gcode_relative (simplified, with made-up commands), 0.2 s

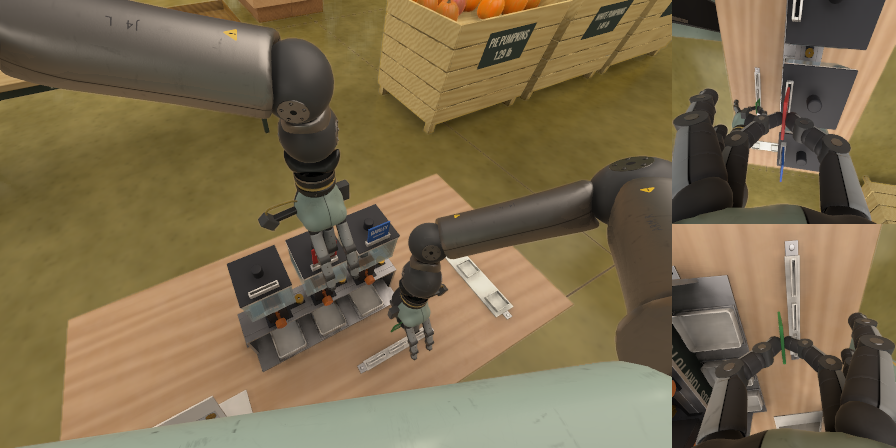R 332 -211 132, -7 -2 -100, -94 -34 7, 0, tips 0 -11 144, 23 78 145, 0 5 146, -23 78 145. L 409 -22 421, -11 -3 -99, 94 34 -11, 0, tips 0 9 144, 23 -79 145, 0 -7 146, -23 -78 145. Base. Camera 128 -11 865, 59 -7 -80, -12 -99 0

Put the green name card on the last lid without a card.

T1 G91 G1 X0.4 Y0.3 Z-0.1 A0.0 B0.0 C0.0 S0.5
T2 G91 G1 X1.5 Y0.8 Z-9.4 A-0.6 B2.0 C0.1 S0.0
